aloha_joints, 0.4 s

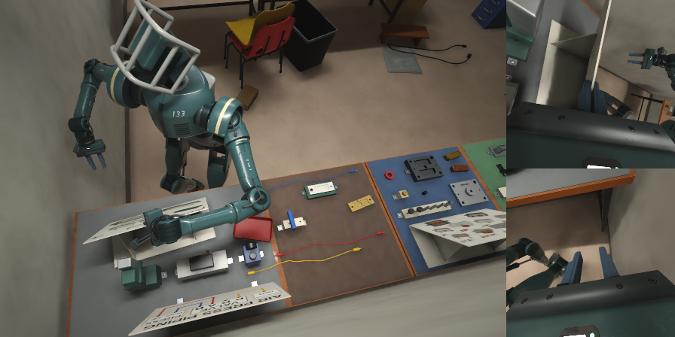R joints -42 60 24 134 -114 60 -16, 320 -316 62, 39 32 -86, 64 -76 1, 32. L joints 76 44 -61 92 -71 82 5, 489 117 262, -4 -63 -77, -66 -57 50, 3. Torso joints 402. Base. Camera 608 511 1223, -44 -13 -89, -39 92 5
[1.328, 0.770, -1.068, 1.614, -1.231, 1.438, 0.092, 0.02, -0.741, 1.039, 0.420, 2.331, -1.984, 1.055, -0.277, 0.29, 0.402, 0.000, 0.000, 0.000]

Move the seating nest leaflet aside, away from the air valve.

[1.381, 0.712, -1.090, 1.651, -1.315, 1.354, 0.337, 0.00, -0.742, 1.038, 0.421, 2.331, -1.984, 1.055, -0.278, 0.29, 0.402, 0.000, 0.000, 0.000]
